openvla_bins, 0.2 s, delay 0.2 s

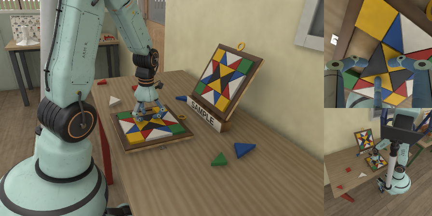R -63 40 936, -2 88 47, 39 44 -81, 49, tips 0 -33 134, 28 16 133, -28 16 133. Base. Camera 1323, 2 -88 -47

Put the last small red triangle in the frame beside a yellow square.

119 116 138 128 122 125 53 128 132 127 123 125 126 133 125 126 128 128 128
